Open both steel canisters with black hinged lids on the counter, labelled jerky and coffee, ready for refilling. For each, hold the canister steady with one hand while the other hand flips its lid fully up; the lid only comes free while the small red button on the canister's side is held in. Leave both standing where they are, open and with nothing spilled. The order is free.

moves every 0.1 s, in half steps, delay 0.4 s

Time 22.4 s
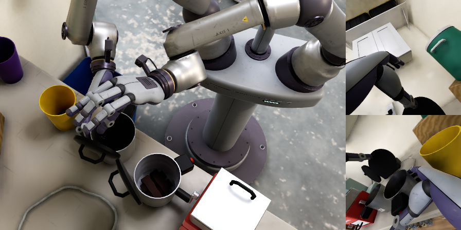C562 R481706351566524429425514436106t516465620i531634625m506635626r480636620 L472659329430534437525594523106t517511636i528385637m506384638r482384634

R502500501501502498500t500498497m500501498r500502499 L530488537
R506500507503510499500t500498498i500502498m500502498r500503497 L531486538
R511500514502518501500t500497498i500503498m500503498r500504497 L531488538
R514500519500522500500t501496497i501507493m500507493r499506494 L531488538
R513496521500520500500i501510489m500509490r499506494 L531486540
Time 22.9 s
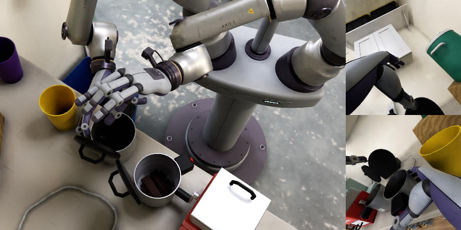C562 R481706351565524428425514436106t516463619i531635624m505636625r480637619 L477657335430534437525594523106t517512635i528385637m506384638r482384634

R512488532500512500500i501507491m500507492 L531486540
R512478542i500503497m500503497 L530488537
R511466544i500499501r500501499 L531486538
R509454539 L530488537
R506436536m500499500 L524490530
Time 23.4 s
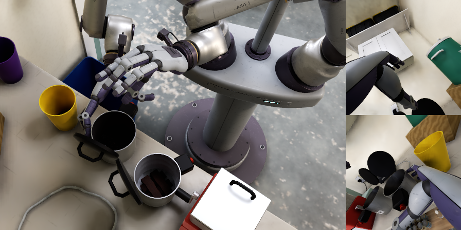C562 R484705356553525419415514449106t516459615i532645613m505646615r479645612 L486653346430534437525594523106t517512635i528385637m505384638r482384634

R504422530 L518494523
R506420527 L510496511
R503422528498500499500
R503436523
R503456514500500500500
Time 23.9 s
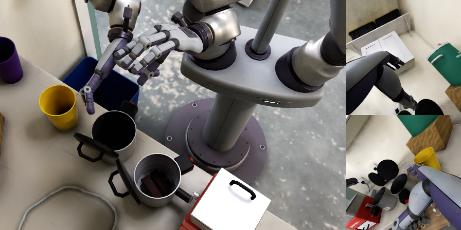C562 R486690367553525419415515449106t516459615i532645614m505646615r479646611 L493650355430534437525594523106t517512635i528385637m506384638r482384634

R501476507
hold
hold
hold
hold
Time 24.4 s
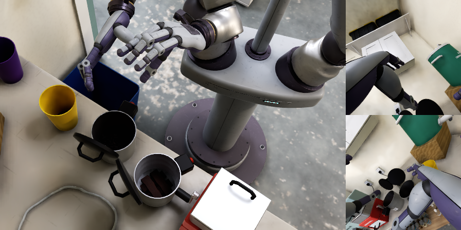C562 R487675372553525419415515449106t517459615i532645614m506645614r479646611 L494650355430534437526594523106t517512635i528385637m506384638r482384634

hold
hold
hold
hold
hold
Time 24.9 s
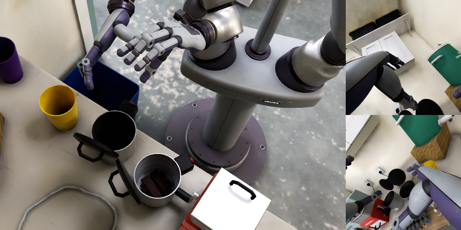C562 R487675372553524419415515449106t517459615i532645614m506645614r479646611 L494650355430534437526594523106t517512635i528385637m505384638r482384634

hold
hold
hold
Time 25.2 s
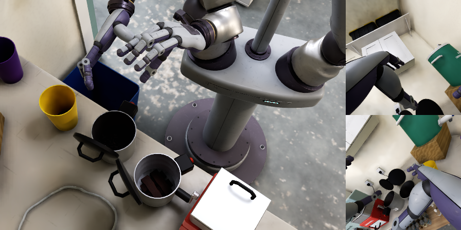C562 R487675372553524419415515449106t517459615i532645614m506645614r479646611 L494650355430534437526594523106t517512635i528385637m505384638r482384634

hold
hold
hold
hold
hold
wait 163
done
